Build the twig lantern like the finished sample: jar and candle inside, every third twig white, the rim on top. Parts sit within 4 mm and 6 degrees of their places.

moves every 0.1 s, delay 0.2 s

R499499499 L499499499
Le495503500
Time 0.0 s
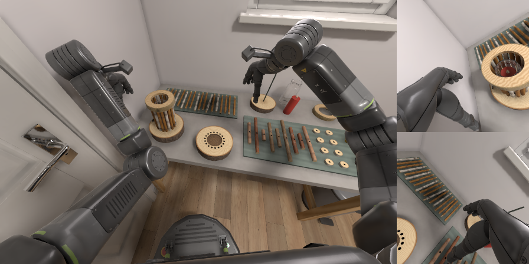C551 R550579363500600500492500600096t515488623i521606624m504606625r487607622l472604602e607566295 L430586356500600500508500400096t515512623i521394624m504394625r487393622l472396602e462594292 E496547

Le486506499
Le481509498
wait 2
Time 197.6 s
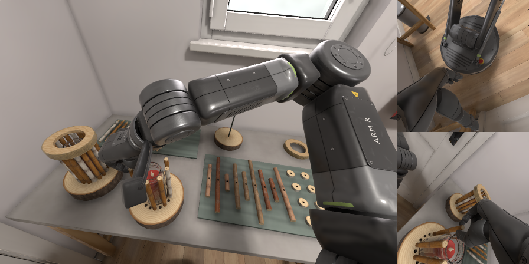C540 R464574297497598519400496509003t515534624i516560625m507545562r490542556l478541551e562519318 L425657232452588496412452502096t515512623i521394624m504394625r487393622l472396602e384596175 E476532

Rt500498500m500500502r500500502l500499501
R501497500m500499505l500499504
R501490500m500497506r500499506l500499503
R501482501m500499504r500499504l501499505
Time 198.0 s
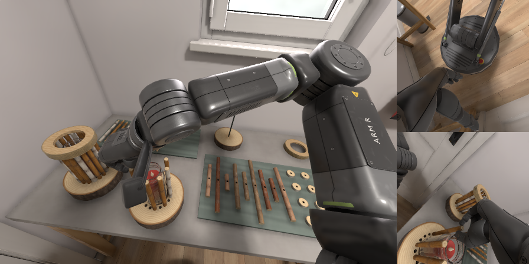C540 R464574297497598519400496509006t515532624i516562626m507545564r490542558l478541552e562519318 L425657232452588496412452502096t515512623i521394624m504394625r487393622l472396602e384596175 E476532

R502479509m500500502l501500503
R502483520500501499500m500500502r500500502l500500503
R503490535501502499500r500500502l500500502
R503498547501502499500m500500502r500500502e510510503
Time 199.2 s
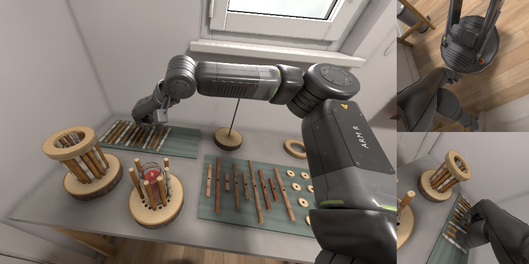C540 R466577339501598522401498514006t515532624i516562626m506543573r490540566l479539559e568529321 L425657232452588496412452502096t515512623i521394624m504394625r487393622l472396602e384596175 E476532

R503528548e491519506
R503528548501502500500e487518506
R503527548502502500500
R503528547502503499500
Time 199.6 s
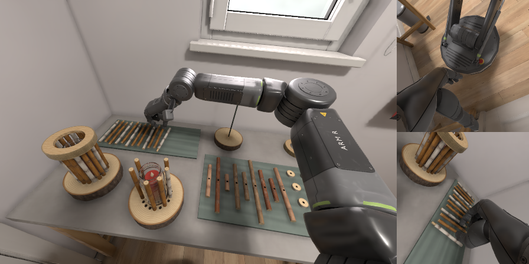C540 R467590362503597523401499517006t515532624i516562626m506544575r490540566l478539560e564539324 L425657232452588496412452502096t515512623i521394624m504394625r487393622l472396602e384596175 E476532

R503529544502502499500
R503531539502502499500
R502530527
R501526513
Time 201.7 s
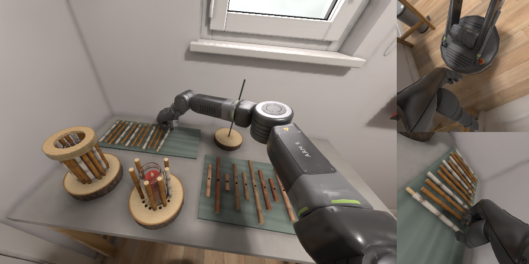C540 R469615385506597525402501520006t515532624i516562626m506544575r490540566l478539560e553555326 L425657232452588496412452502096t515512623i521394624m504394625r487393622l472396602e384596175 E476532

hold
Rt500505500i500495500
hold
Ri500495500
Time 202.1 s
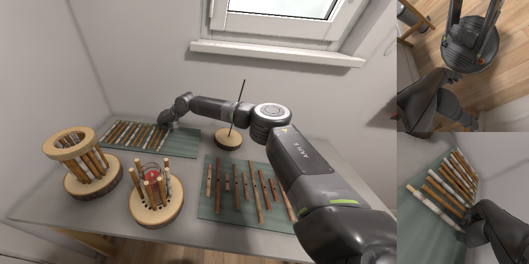C540 R469616385506597525402501520005t515533624i516561626m506544575r490540566l478539560e553556326 L425657232452588496412452502096t515512623i521394624m504394625r487393622l472396602e384596175 E476532

Ri500496500
Rt501503499i501496499m500500499r500500499l500500499
R501500500m500500497r500500498l501501498
R502500504t501505499i501494498r500500497l501500497
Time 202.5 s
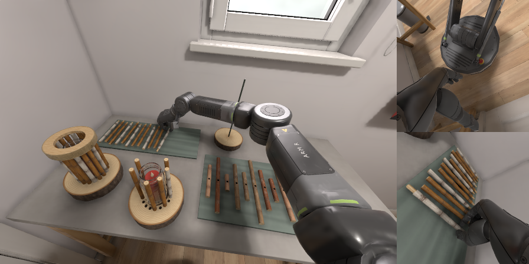C540 R469615385506597525402501520000t515535625i516558626m506544574r490540566l478539560e553556326 L425657232452588496412452502096t515512623i521394624m504394625r487393622l472396602e384596175 E476532

R503500510t500505499m500500497l501500498
R505500516i500495499m500500497r500501498l500500498
R505500519
R505500520
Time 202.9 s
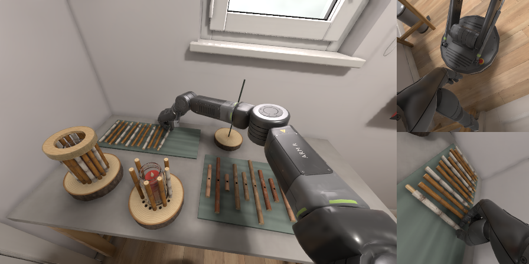C540 R469615389506597525402501520000t515536624i516556626m506544571r490540563l479539557e551557326 L425657232452588496412452502096t515512623i521394624m504394625r487393622l472396602e384596175 E476532

R505500520
R505500516
R504500512
R502500506t500502499i500498499
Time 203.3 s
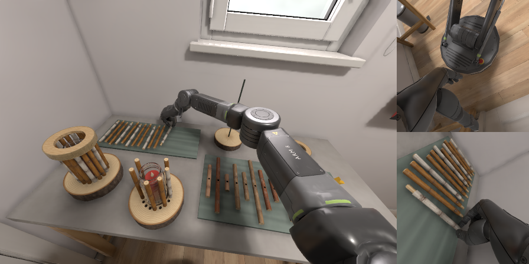C540 R471615396506597525402501520000t515536624i516557626m506544569r490541562l479539556e545559326 L425657232452588496412452502096t515512623i521394624m504394625r487393622l472396602e384596175 E476532

Rt500499500i500501500
R501500500
Rt500498500i500502500
Rt500498500i499502500
Rt500497500i499503500
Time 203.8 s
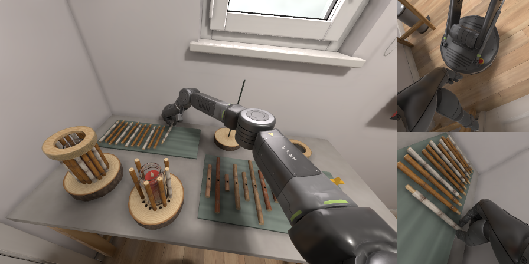C540 R471616398506597525402501520001t515535624i516558626m506544569r490541562l479539556e544560326 L425657232452588496412452502096t515512623i521394624m504394625r487393622l472396602e384596175 E476532

Rt500495500i499506500m500500502r500500502l500500501
Rt501497500i500504500l500500502
Rt501499500m500500502r500499503
Rt500501500m500500502r500500502l500500502
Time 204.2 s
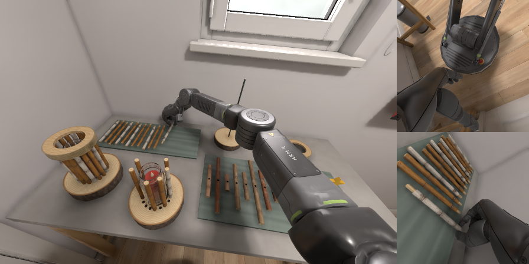C540 R471616398506597525402501520007t515531624i515562626m506544570r490541563l479539557e544560326 L425657232452588496412452502096t515512623i521394624m504394625r487393622l472396602e384596175 E476532

R502498503t500501500m500500502r500500502
R503498510i500500499r500500501
R503500511m500500501l501500501
R502503506
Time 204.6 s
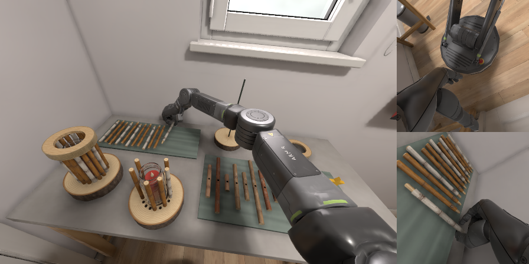C540 R472616400506597525402501520008t515531624i516563626m506544573r490541566l478539559e542560325 L425657232452588496412452502096t515512623i521394624m504394625r487393622l472396602e384596175 E476532

R501503501m500499501
R501502499
hold
hold
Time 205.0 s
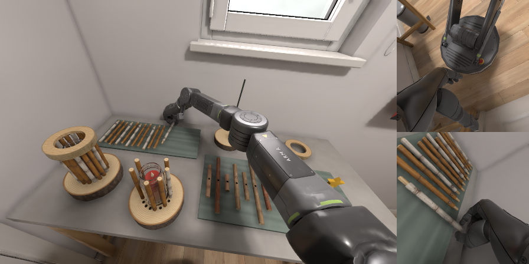C540 R472617401506597525402501520007t515531624i516562625m506543574r490541566l479539560e539562325 L425657232452588496412452502096t515512623i521394624m504394625r487393622l472396602e384596175 E476532

hold
R500499498
Rt500503500i500499501
Rt500505500i500497501
Rt500505500i500496500
Rt500505500i500493500
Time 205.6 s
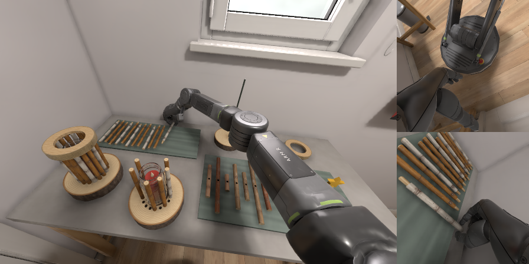C540 R472617401506597525402501520006t515532625i516562626m506543574r490541566l479539560e539562325 L425657232452588496412452502096t515512623i521394624m504394625r487393622l472396602e384596175 E476532

Rt500505500i501493500
Rt500502499i500497499m500500499l500500499
R501498498m500500498r500500499
R503496498499502501500r500500498l500500498
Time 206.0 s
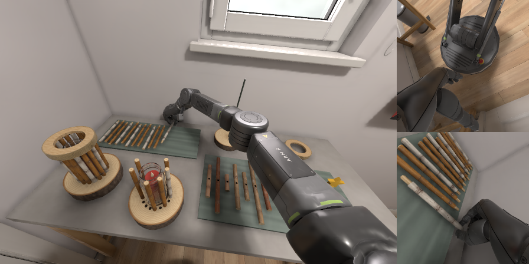C540 R472617401506597525402501520001t515535625i516559627m506543574r490541566l479539560e539562325 L425657232452588496412452502096t515512623i521394624m504394625r487393622l472396602e384596175 E476532

R505491497499504501500m500500498
R508485495498506501500
R509480492497507501500e520483503
R510478490497508501500
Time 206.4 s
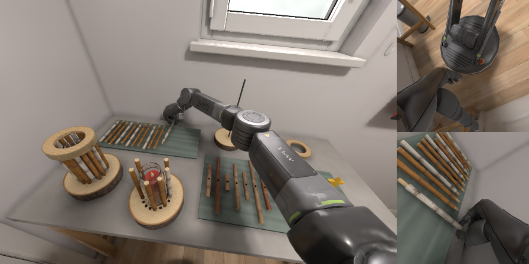C540 R473615400506597524403500523001t515535624i516559626m506543572r490541564l479539558e544560326 L425657232452588496412452502096t515512623i521394624m504394625r487393622l472396602e384596175 E476532

R509477489496508501500
R508478488495508501500
R507478487495508502500
R506480486495507502500
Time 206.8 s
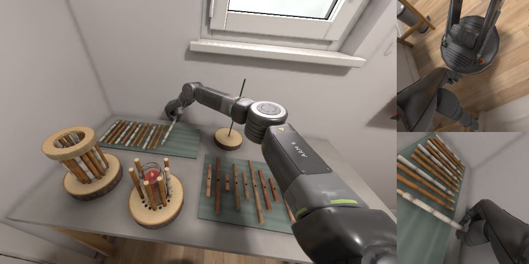C540 R476607396507598519406500534001t515535624i516559626m506543572r490541564l479539558e552552326 L425657232452588496412452502096t515512623i521394624m504394625r487393622l472396602e384596175 E476532

R505480486495507503500
R504481485494507503500
R504482485494507503500
R503483485493506503500
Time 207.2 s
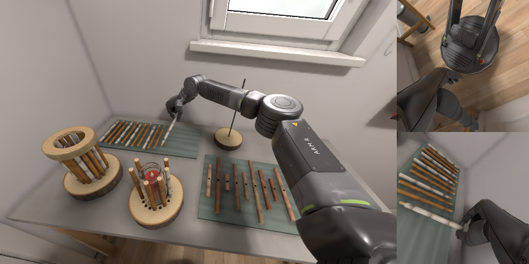C540 R478599391505599511410500544001t515535624i516559626m506543572r490541564l479539558e558547326 L425657232452588496412452502096t515512623i521394624m504394625r487393622l472396602e384596175 E476532

R502484486493506504500e507489499
R501485486493506504500
R500486486493506504500
R500488486492506505500
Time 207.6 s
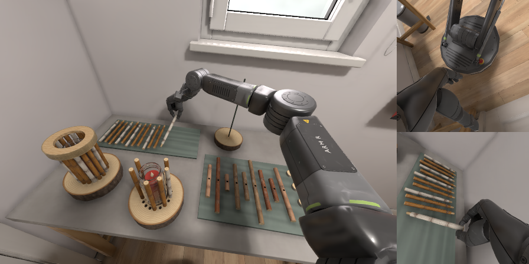C540 R479594385502600503414500550001t515535624i516559626m506543572r490541564l479539558e561544325 L425657232452588496412452502096t515512623i521394624m504394625r487393622l472396602e384596175 E476532

R500488486492506505500
R500489486492506506500
R499490488493505506500
R499493492495503504500
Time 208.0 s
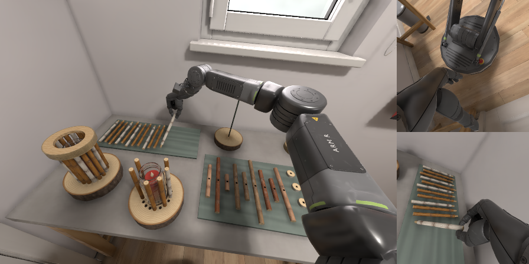C540 R479588379495599491419501558001t515535624i516559626m506543572r490541564l479539558e565542324 L425657232452588496412452502096t515512623i521394624m504394625r487393622l472396602e384596175 E476532

hold
hold
hold
Rt501507498i501494498m500500499r500500499
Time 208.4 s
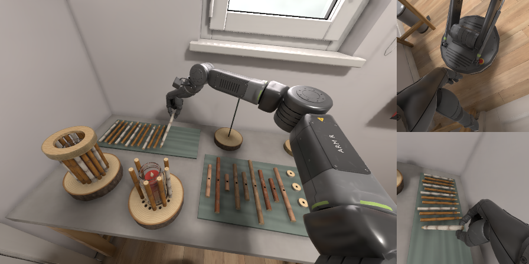C540 R478586376490598486421500561001t515535624i516559626m506543572r490541564l479539558e567542324 L425657232452588496412452502096t515512623i521394624m504394625r487393622l472396602e384596175 E476532

R500497497501500499500t501511497i502490497m500500497r500500497l500501498
R498489489505503495500t501512496i502489496
R496478478510506491500m500500497r500500497l501501498
R497471469514507489500m500500497r500500497l501501498
R500471464514507488500m500500497l500501498e500459488
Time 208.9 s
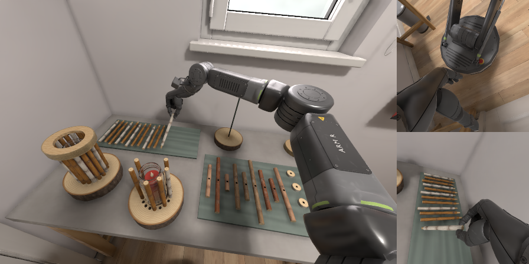C540 R477584374494599490423501563000t515536624i516558625m506544569r490541562l479540556e567537323 L425657232452588496412452502096t515512623i521394624m504394625r487393622l472396602e384596174 E476532

R505475460514507487500m500500497r500501497l500500498e500462487
R509478456514508487500m500500497r500501497l500500498e499464486
R510482453513508488500e496468486
R510484451513508488500
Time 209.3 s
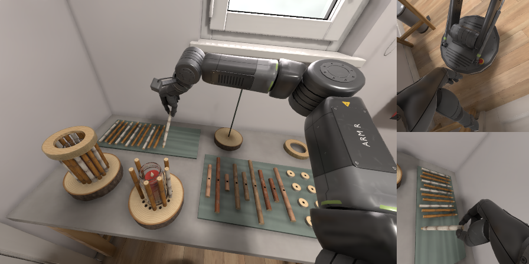C540 R479574360510599510429500571000t515536624i516558625m507544566r490541558l479541553e568522318 L425657232452588496412452502096t515512623i521394624m504394625r487393622l472396602e384596175 E476532

R508487448513508487500m500501498r499501499l500501498
R507490447512508488500
R510493448508507491500e480473485
R515495452503507496500e490479486
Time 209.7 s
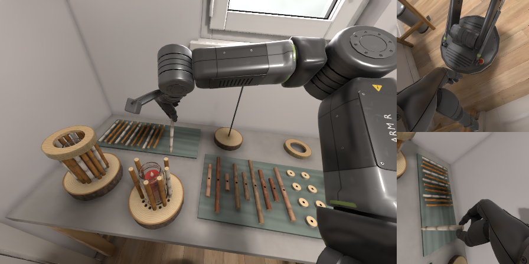C540 R483567341528592527437497578000t515536624i516558625m507544564r490542557l478541551e562509312 L425657232452588496412452502096t515512623i521394624m504394625r487393622l472396602e384596175 E476532

R517497453500507498500e494482488
R515500452499506499500e491485489
R512501451498506500500e487484487
R510501451498507500500
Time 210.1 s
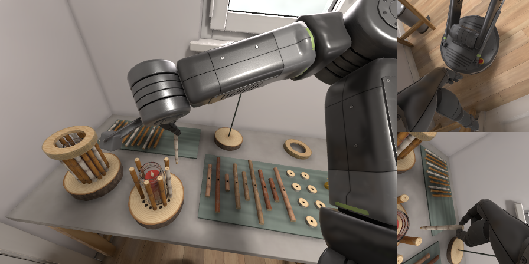C540 R489566322536589529445495583000t515536624i516558625m507545563r490542556l478542551e559502307 L425657232452588496412452502096t515512623i521394624m504394625r487393622l472396602e384596175 E476532

R508501451499507500500
R503502450499507499500
R492504453498506499500
R482505459498506499500
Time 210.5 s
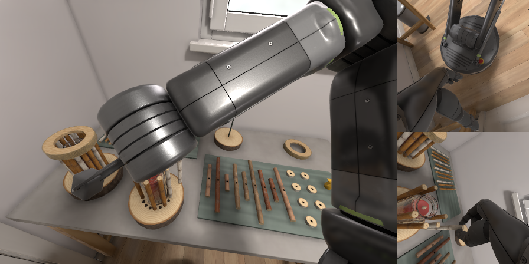C540 R492567303537589526452494588000t515536624i516558625m507545563r490542556l478542551e550495302 L425657232452588496412452502096t515512623i521394624m504394625r487393622l472396602e384596175 E476532

R477506468498507500500
R478505479499506500500
R487503489499504500500
hold
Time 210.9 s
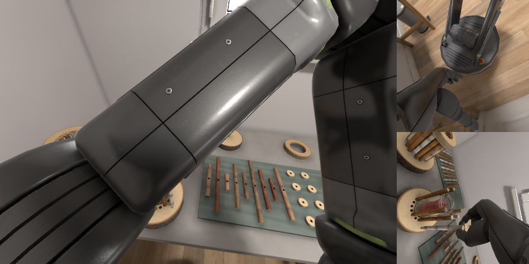C540 R486569288540589522460496592000t515536624i516558625m507545563r490542556l478542551e534493295 L425657232452588496412452502096t515512623i521394624m504394625r487393622l472396602e384596175 E476532

hold
hold
hold
R500499500
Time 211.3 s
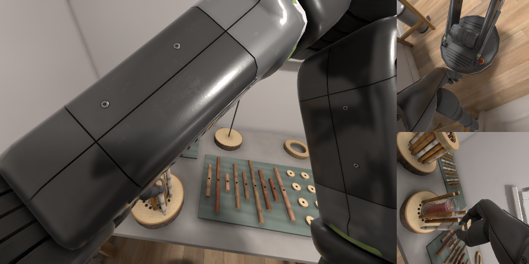C540 R483569286541589520462496593000t515536624i516558625m507545563r490542556l478542551e532493295 L426657232452588496412452502096t515512623i521394624m504394625r487393622l472396602e384596175 E476532

hold
R500500501
hold
hold
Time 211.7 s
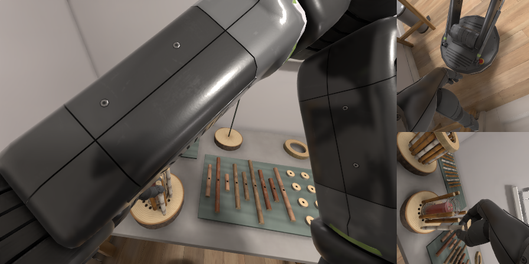C540 R483569286541589520462496593000t515536624i516558625m507545563r490542556l478542551e532493295 L426657232452588496412452502096t515512623i521394624m504394625r487393622l472396602e384596175 E476532

hold
R497500504501500500500e496499497
R492501508502500500500e493500497
R489502510502500499500t502511497r500501499e491502498
R490502509502500499500
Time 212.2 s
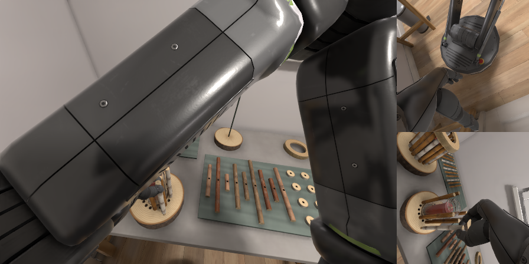C540 R482570287541589520462496593000t515536624i516558625m507545563r490542556l478542551e531493295 L425657232452588496412452502096t515512623i521394624m504394625r487393622l472396602e384596175 E476532

R495501506
hold
hold
hold
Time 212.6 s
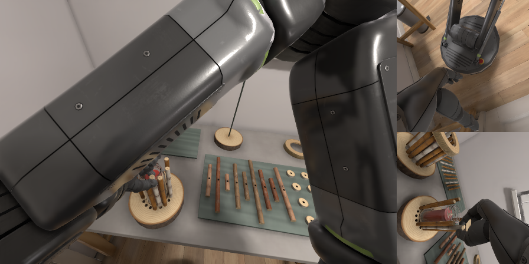C540 R479570290542588523462494592000t516536624i516558625m507545563r490543556l478542550e528493294 L426657232452588496412452502096t515512623i521394624m504394625r487393622l472396602e385596175 E476532

hold
hold
hold
R501500499
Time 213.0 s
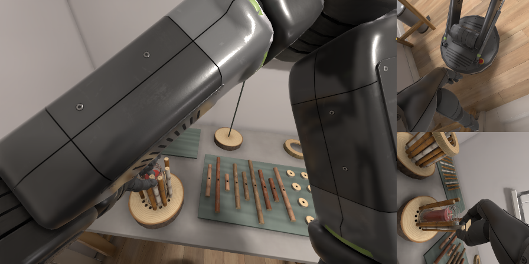C540 R479570290542588523462494592000t516536624i516558625m507545563r490543556l478542550e528493294 L426657232452588496412452502096t515512623i521394624m504394625r487393622l472396602e384596175 E476532

hold
hold
hold
R501499499
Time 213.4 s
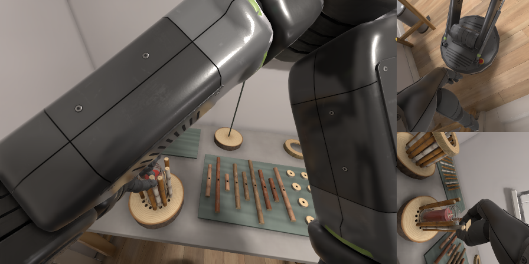C540 R479570290542588523462494592000t516536624i516558625m507545563r490543556l478542550e528493294 L426657232452588496412452502096t515512623i521394624m504394625r487393622l472396602e384596175 E476532

R502499498
hold
R501500500
R501502500
R501503500
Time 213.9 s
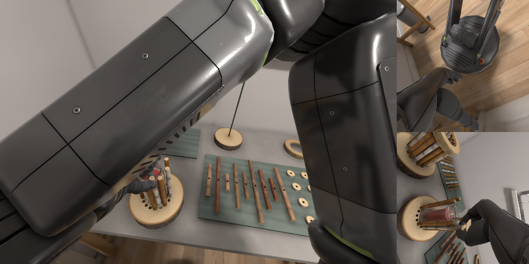C540 R479570289542588523462494592000t516536624i516558625m507545563r490543556l478542550e528493294 L426657232452588496412452502096t515512623i521394624m504394625r487393622l472396602e384596175 E476532

R501503500
R501503500
hold
hold
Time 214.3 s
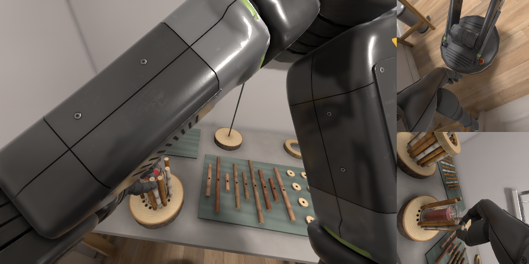C540 R479572289542588523462494592000t516536624i516558625m507545563r490543556l478542550e527494294 L426657232452588496412452502096t515512623i521394624m504394625r487393622l472396602e384596175 E476532

hold
hold
hold
R501502500
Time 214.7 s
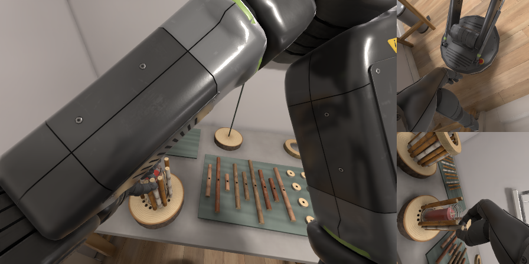C540 R479572289542588523462494592000t516536624i516558625m507545563r490543556l478542550e527494294 L426657232452588496412452502096t515512623i521394624m504394625r487393622l472396602e384596175 E476532

R501505500
R501505500
R501503501t501509497i501492497
Rt500503499i500497499
Rt500499500i500501500
